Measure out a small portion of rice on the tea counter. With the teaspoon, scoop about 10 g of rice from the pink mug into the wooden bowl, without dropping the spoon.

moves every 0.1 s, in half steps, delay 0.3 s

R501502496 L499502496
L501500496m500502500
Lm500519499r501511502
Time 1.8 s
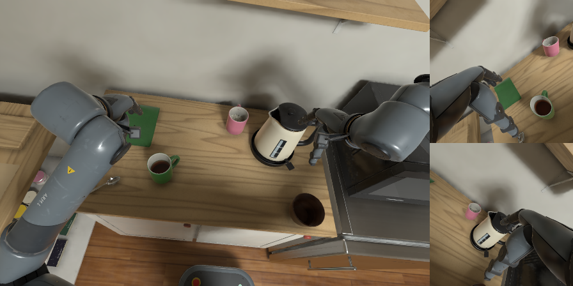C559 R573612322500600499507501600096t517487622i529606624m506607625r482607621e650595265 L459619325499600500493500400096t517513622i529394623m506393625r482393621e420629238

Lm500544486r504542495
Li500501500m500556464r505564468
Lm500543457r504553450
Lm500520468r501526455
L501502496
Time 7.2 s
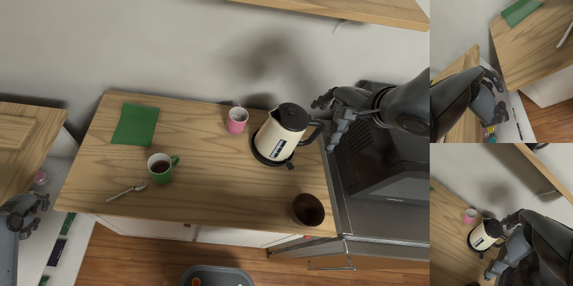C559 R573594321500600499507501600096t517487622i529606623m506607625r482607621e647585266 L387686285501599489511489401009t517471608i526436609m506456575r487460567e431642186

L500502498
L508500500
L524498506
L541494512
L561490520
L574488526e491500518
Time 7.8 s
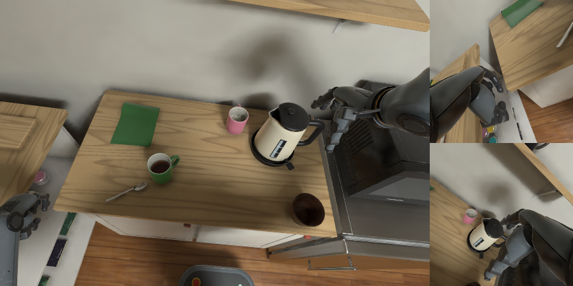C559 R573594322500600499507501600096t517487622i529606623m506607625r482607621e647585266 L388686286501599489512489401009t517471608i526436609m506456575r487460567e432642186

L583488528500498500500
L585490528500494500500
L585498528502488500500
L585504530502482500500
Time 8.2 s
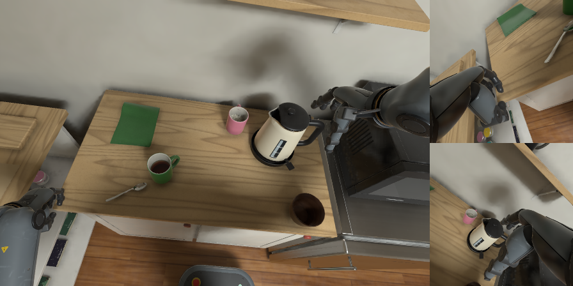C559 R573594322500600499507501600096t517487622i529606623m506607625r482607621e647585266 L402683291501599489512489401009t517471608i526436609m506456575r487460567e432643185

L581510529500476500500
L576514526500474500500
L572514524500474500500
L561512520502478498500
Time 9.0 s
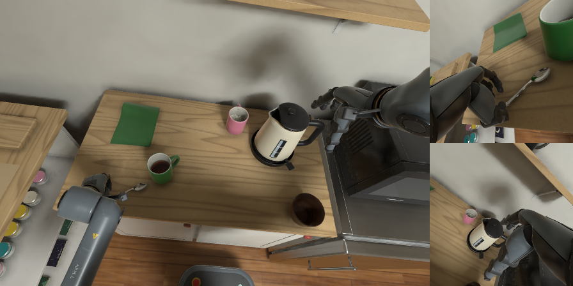C559 R573594322500600499507501600096t517487622i529606623m506607625r482607621e647585266 L435686303505599490540489409009t517471608i526436609m506456575r487460567e435652194

L501502496
hold
L501504496
L499508496
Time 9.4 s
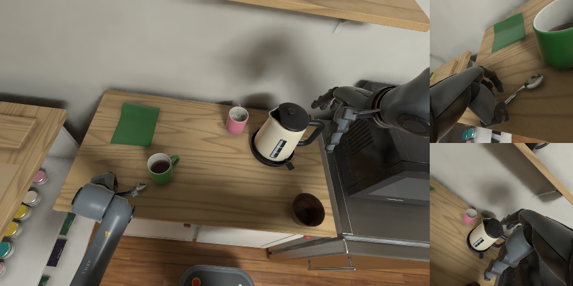C559 R573594321500600499507501600096t517487622i529606623m506607625r482607621e647585266 L437686304504599490543489410009t517471608i526436609m506456575r487460567e436653195

L497512496
L497512496
L499510496
L499510496
L499512496
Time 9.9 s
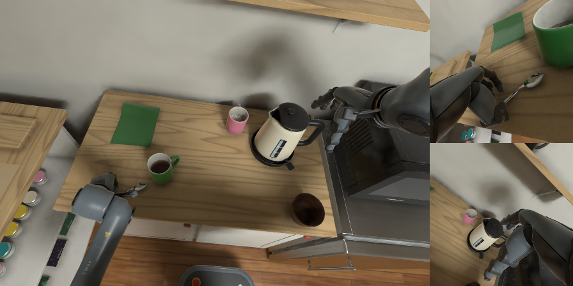C559 R573594322500600499507501600096t517487622i529606623m506607625r482607621e647585266 L437688304505599490543489410009t517471608i526436609m506456575r487460567e436653194

L499512496
L499510496
L502510498
L502510498
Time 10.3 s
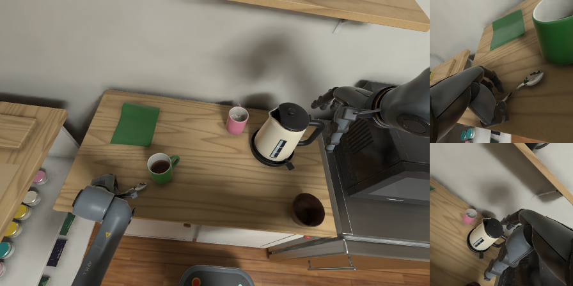C559 R573594322500600499507501600096t517487622i529606623m506607625r482607621e647585266 L437690304505599490543489410009t517471608i526436609m506456575r487460567e436653194

L502510498
L501512496
R501502496 L501500496
L501498496
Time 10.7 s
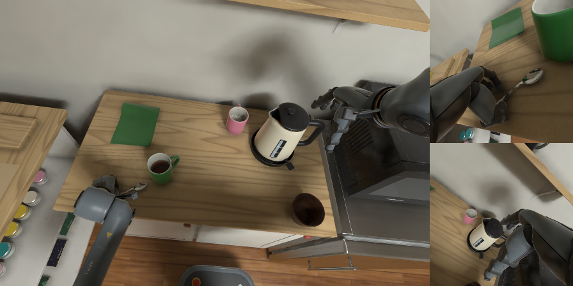C559 R573594322500600499507501600096t517487622i529606623m506607625r482607621e647585266 L437692304505599490543489410009t517471608i526436608m506456575r487460567e437653194

Li500499501
hold
hold
hold
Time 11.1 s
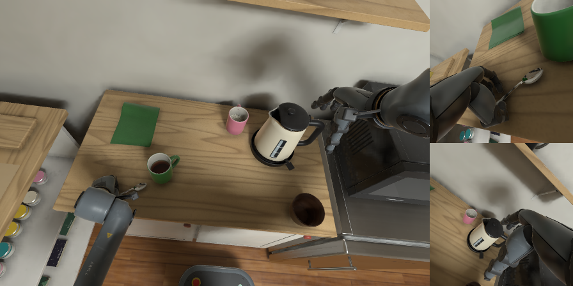C559 R573595321500600499507501600096t517487622i529606623m506607625r482607621e647585266 L437692304505599490543489410009t517471608i526436609m506456575r487460567e437653194

Lt500498500i500502500
Lt500495500i499505500
hold
Li499505500
Li499505500
Lt500498500i499505500
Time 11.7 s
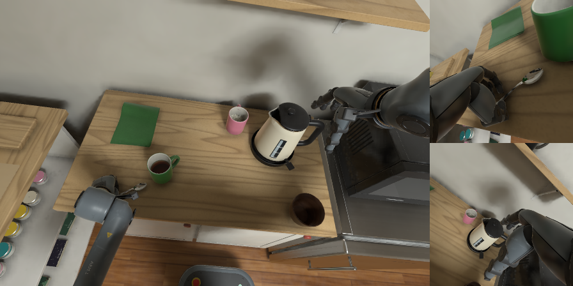C559 R573595321500600499507501600096t517487622i529606623m506607625r482607621e647585266 L437692304505599490543489410004t517468608i525440609m506456575r487460567e437653194

Lt500498500i499505500
Lt500497500i499505500
Lt500499500i500502500
Lt501498498i500502498r500500499
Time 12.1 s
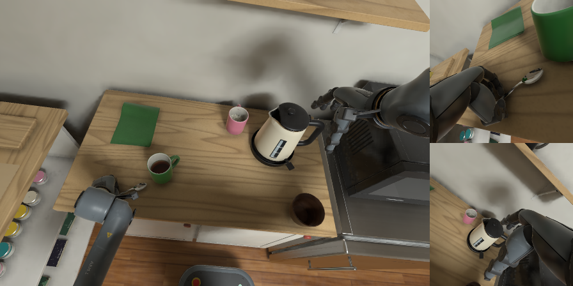C559 R573595321500600499507501600096t517487622i529606623m506607625r482607621e647585266 L437692304505599490543489410000t517466608i525445609m506456575r487460567e437653194

Lt501496497i500502497m500500497r500500497
L501496496i500502498
L501488496t501496498i500503499m500500497r500500497
L502486498m500500497r500500497
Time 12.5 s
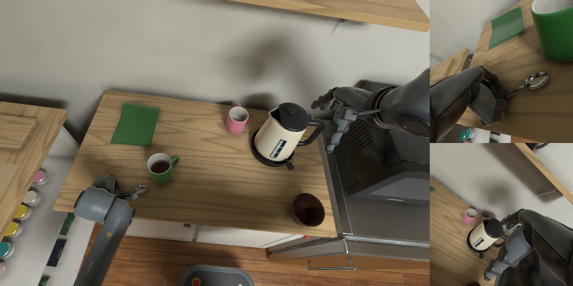C559 R573595321500600499507501600096t517487622i529606623m506607625r482607621e647585266 L437692304505599490543489410000t517465607i524447608m506456574r487460566e437653194

L502486498m500500497r500500497
Lm500500497r500500497
L499498496t500498500m500500497r500500497
Li500502499m500500497r500499498
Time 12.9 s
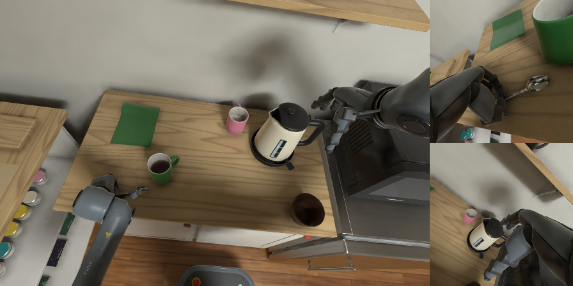C559 R573595321500600499507501600096t517487622i529606623m506607625r482607621e647585266 L437689304505599490543489410000t518463606i524449608m506456570r487460562e436653194

Lt500498500m500500497
Lt500497499i500503499r500499499
Lt501492496i500507496
Lr500499500
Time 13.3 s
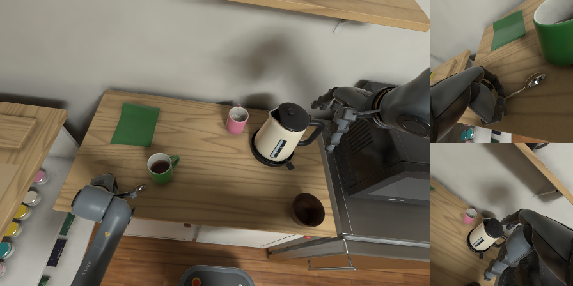C559 R573595321500600499507501600096t517487622i529606623m506607625r482607621e647585266 L437688304505599490543489410000t518463607i524449608m506456566r487459559e436653194

L502500498t501490496i499509495
L502498498t501490495i499509494
L502494498t501489495i499510494
L500494498t502488494i499511493r500500499
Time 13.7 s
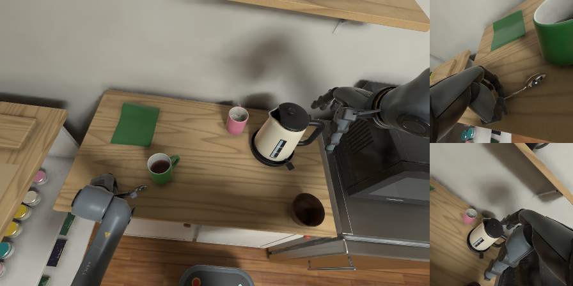C559 R573595321500600499507501600096t517487622i529606623m506607625r482607621e647585266 L437688304505599490543489410000t517462607i524449608m506456565r487458559e436653194

L499494496i499512492
L501494496t502486493m500499499
L501496496i499513490r500499499
Lt503485492i499514490
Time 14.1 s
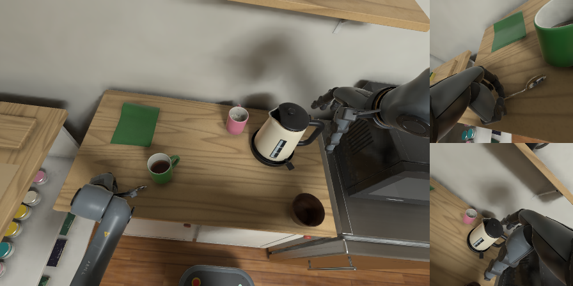C559 R573595321500600499507501600096t517487622i529606623m506607625r482607621e647585266 L437687304504599490543489410000t517462607i524450609m506456565r487458558e436653194

hold
hold
L502508498497500496500t502487493i499513491m500500499r500500499
L502516498493500495500t502489494i499510492
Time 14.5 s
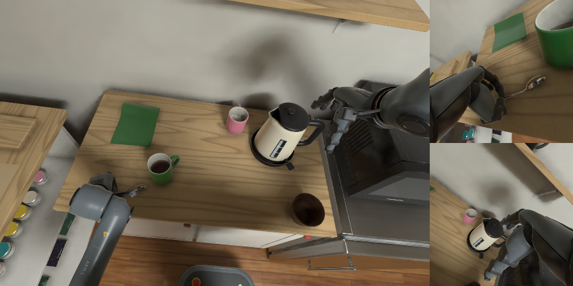C559 R573595321500600499507501600096t517487622i529606623m506607625r482607621e647585266 L437686304504599490543489410000t517462608i524450609m506455564r486457557e436653195

L500518498493500495500t502491495i500509494
L500518498493500497500t501494497i499506496
L502512498496502499500t501498499i500502499
Lt500501500i500499500
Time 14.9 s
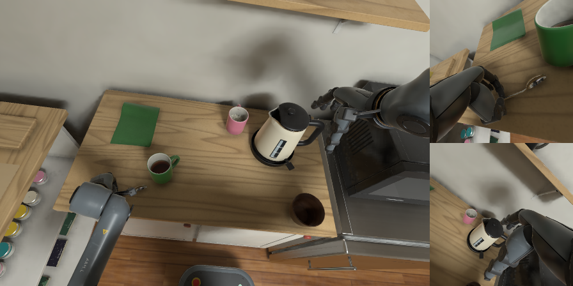C559 R573594321500600499507501600096t517487622i529606623m506607625r482607621e647585266 L437688304507599486542485411000t517462608i524450609m506455564r486457556e435653196

Lt500502500
Lt500503500i500495500m500500502r500501502
Lt500508500i501490500m500500506r500501505
Lt500510500i501488500m500502507r500501505
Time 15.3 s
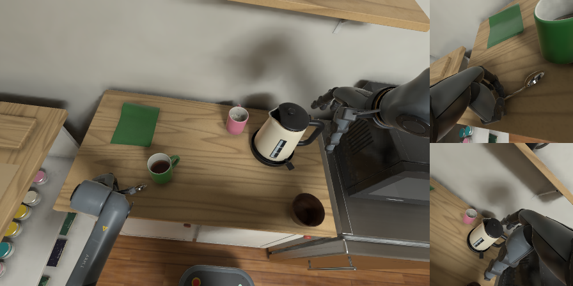C559 R573595321500600499507501600096t517487622i529606623m506607625r482607621e647585266 L437690304508598484541482411000t517462608i524449610m506455564r486457556e435653197

Lt501507500m500501508r500501505
Lt501503500r500501505
Lm500500504r500501505
L499500496t500499500
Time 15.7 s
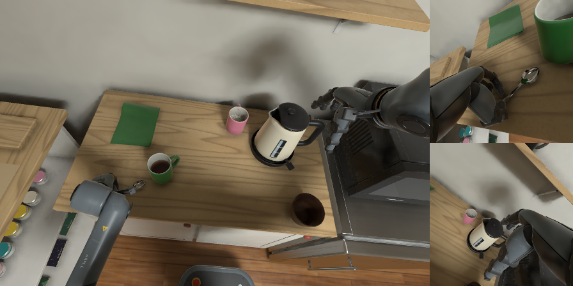C559 R573595321500600499507501600096t517487622i529606623m506607625r482607621e647585266 L437690304508598484541482411008t517472608i525438609m506457571r487458562e435653197

L501496496507500503500m500500501
L501490496513500506500
hold
hold
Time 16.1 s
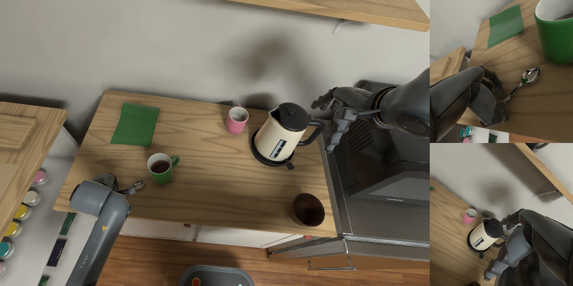C559 R573595322500600499507501600096t517487622i529606623m506607625r482607621e647585266 L437689304507599486542484410008t517471608i525436610m506457574r487459566e435653196

L502502498
hold
hold
hold
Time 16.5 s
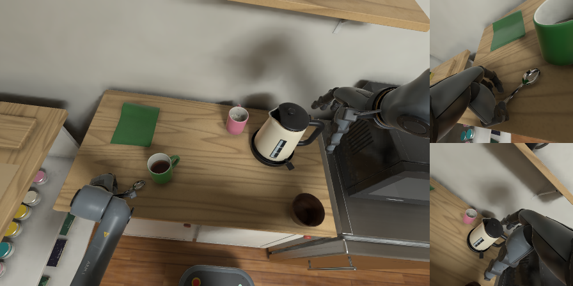C559 R573594321500600499507501600096t517487622i529606623m506607625r482607621e647585266 L437688304505599490542488410008t517471608i525436610m506457575r487459566e436653194

L501500496502498500500
L501502496502494502500
L501504494500492502500
L503504493500492500500
L503502493500492500500
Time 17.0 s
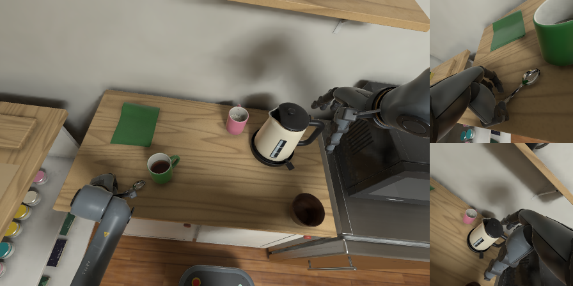C559 R573595321500600499507501600096t517487622i529606623m506607625r482607621e647585266 L437688304505599490543489410008t517471608i525436610m506457575r487459566e437653194

L501502494500492500500
L501504496500492500500
L503504495502492500500
L503504493502492500500
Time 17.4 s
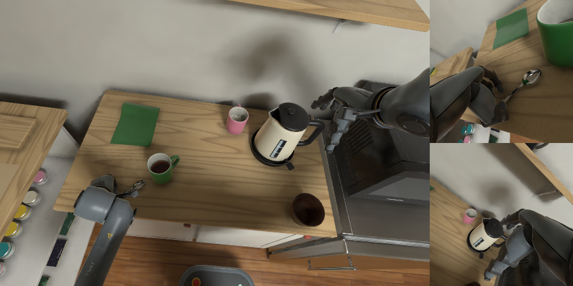C559 R573595321500600499507501600096t517487622i529606623m506607625r482607621e647585266 L437688303505599491549489413008t517471608i525436610m506457575r487459566e438654194

L501504494500490500500
L501504494
L501508496
L501510496
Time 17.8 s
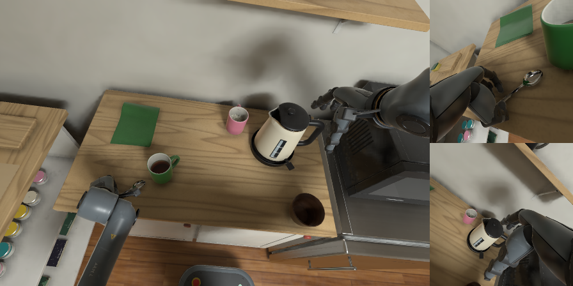C559 R573595321500600499507501600096t517487622i529606623m506607625r482607621e647585266 L437689303506599492554490417008t517471608i525436610m506457575r487459566e439656194

L501512496
L501512496
L500510498
L500510498
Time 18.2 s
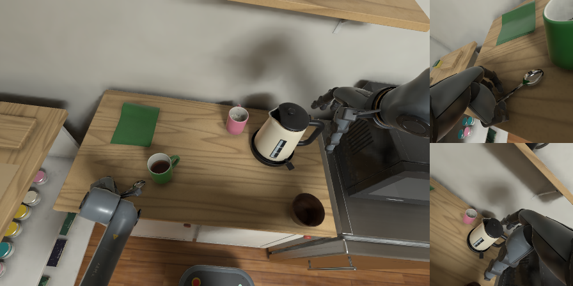C559 R573595321500600499507501600096t517487622i529606623m506607625r482607621e647585266 L437690302506599492556490418008t517471608i525436610m506457575r487459566e439656193

L502510498i500499500
R502502498 L501498496
L501498496
hold
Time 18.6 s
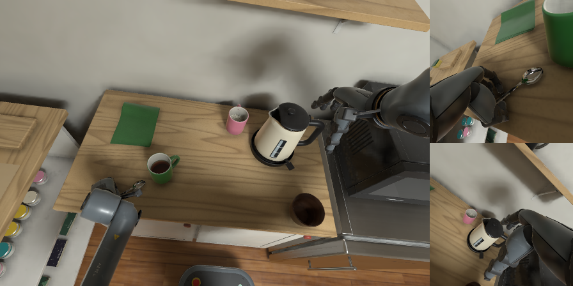C559 R573594321500600499507501600096t517487622i529606623m506607625r482607621e647585266 L437692302506599492556490418008t517471608i525437609m506457575r487459566e440656193

hold
hold
hold
Lt500496500i500505500
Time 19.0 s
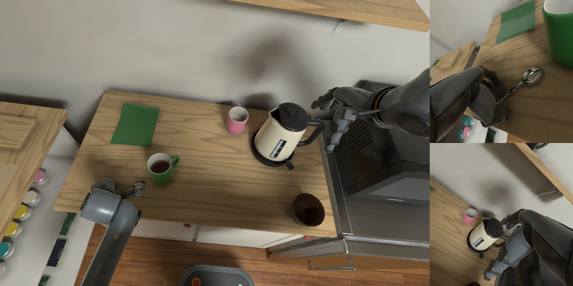C559 R573595322500600499507501600096t517487622i529606623m506607625r482607621e647585266 L437691302506599491556490418008t517471608i526436609m506457575r487459566e440656193

hold
Li500506500
Lt500498500i500506500
Lt500498500i500506500
Lt500498500i500506500
Lt500497500i500506500
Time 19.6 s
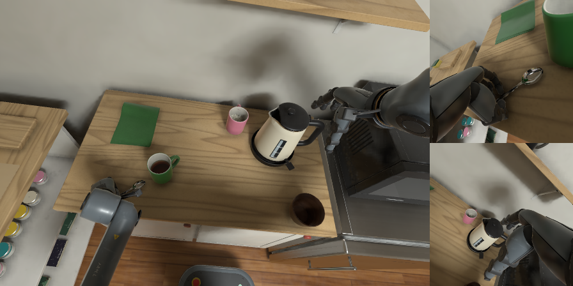C559 R573595322500600499507501600096t517487622i529606623m506607625r482607621e647585266 L437691302506599491556490418003t517468608i525440609m506457575r487459566e440656193

Lt500499500
Lt500498499i500502498
Lt501496497i500502497m500500497r500500497
L501500496
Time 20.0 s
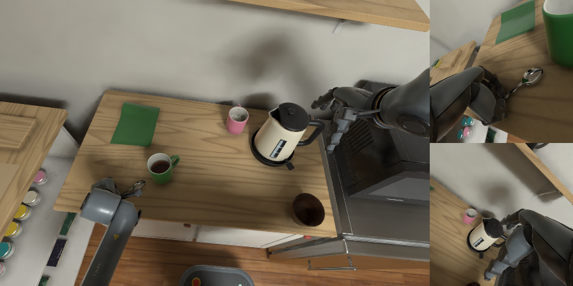C559 R573595322500600499507501600096t517487622i529606623m506607625r482607621e647585266 L437691302506599492556490418000t517466608i524448610m506457575r487459566e439656193

L501494496t501494498i500503499m500500497r500500497
L500488498m500500497r500500497
L500486498t500497500m500500497r500500497
L502488498i500503499m500500497
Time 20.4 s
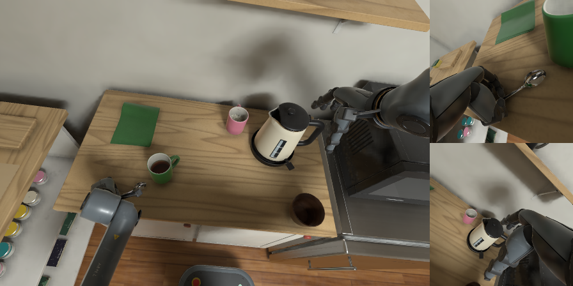C559 R573595322500600499507501600096t517487622i529606623m506607625r482607621e647585266 L437691302506599491556490418000t518464607i524449607m506457572r487459564e439656193

Lt500497499i500504498m500500497r500500497
L501498496m500500497
Lr500499498
Lm500499498
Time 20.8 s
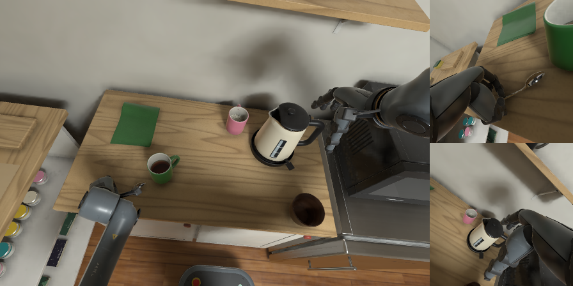C559 R573595322500600499507501600096t517487622i529606623m506607625r482607621e647585266 L437688302506599491556490418000t518463607i524450609m506456569r487459561e439656194

Lt501494497i500506496m500499499
Lt501491495i499509494
Lt501490495
Li499510494r500499499
Lt501489494i499511493m500500499
Lt502488494
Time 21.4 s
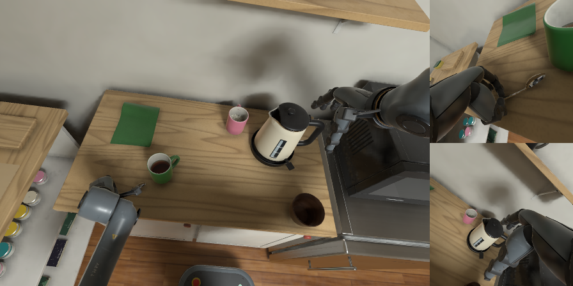C559 R573595322500600499507501600096t517487622i529606623m506607625r482607621e647585266 L437688302506599491556490418000t517463607i524450609m506455565r487458558e439656194

Li499512492r500500499
hold
hold
L501496496500498498500
L503490493499496496500
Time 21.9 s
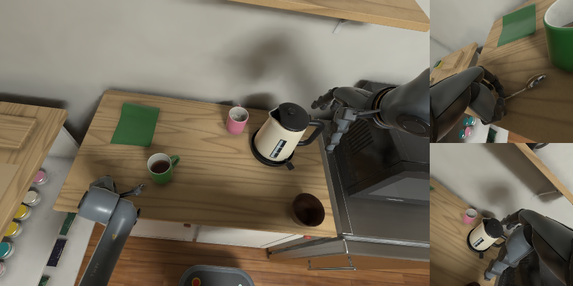C559 R573595322500600499507501600096t517487622i529606623m506607625r482607621e647585266 L437688302506599491556490418000t517463608i524450609m506456564r486458557e439656194

L503486485498492490500
L506484478496488480500
L508484468494480471500
L510486459493474463500
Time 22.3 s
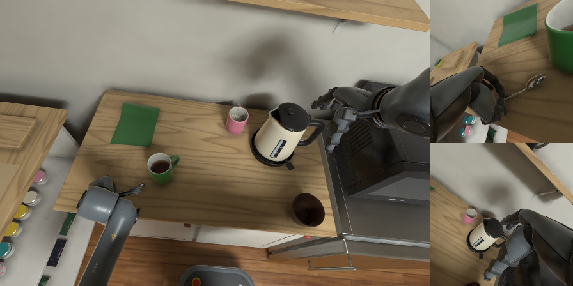C559 R573595322500600499507501600096t517487622i529606623m506607625r482607621e647585266 L438686302508599491557488419000t517463608i524450609m506456564r486458557e440656194

L513490453491472457500
L515494450491468453500
L515496450490468451500
L515498452490468451500e515510501
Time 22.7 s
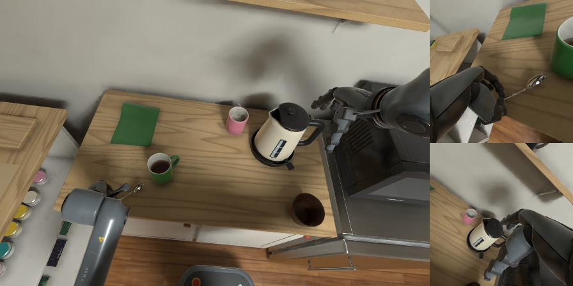C559 R573595322500600499507501600096t517487622i529606623m506607625r482607621e647585266 L440683294533594490565470430000t517463608i524450609m506456564r486458557e446660192

L513504461490468451500e489486486
L509510465490466449500e475472478
L507514474490466451500e482482489
L505516483490468451500e501506506
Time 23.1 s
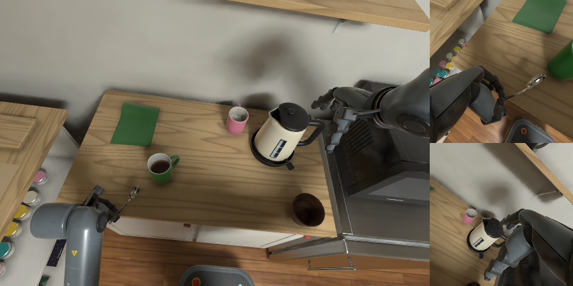C559 R574595322500600499507501600096t517487622i529606623m506607625r482607621e647585266 L445681285566575497563442449000t517463608i524450610m506456564r486458557e451661186

L506520487490468451500
L506522489490468451500e511512512
R501502496 L506524491490468451500e501504504
L505526493491468455500e508510509
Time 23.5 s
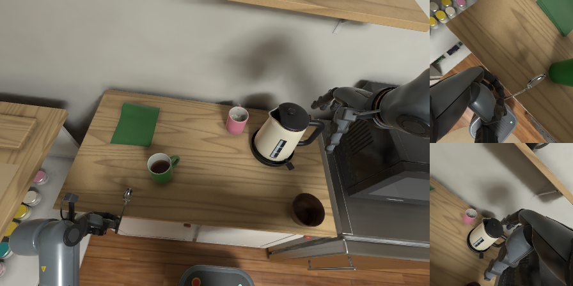C559 R573595321500600499507501600096t517487622i529606623m506607625r482607621e647585266 L447683281588545512547417469000t517463608i524450610m506456564r486458557e454661182

L503526495492470459500
L504524497493476463500
L504520499495482473500
L504514499496488482500
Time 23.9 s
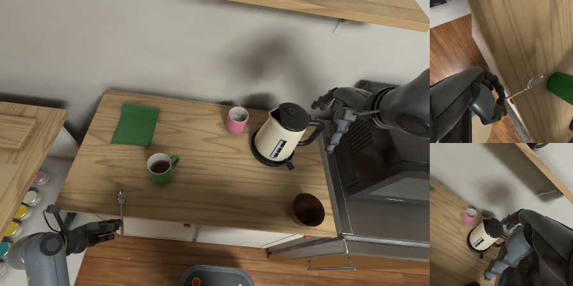C559 R573595321500600499507501600096t517487622i529606623m506607625r482607621e647585266 L448687280594514532520403484000t517463608i524450610m506456564r486458557e459662180

L502508500498494492500
L500504498500498498500
hold
hold
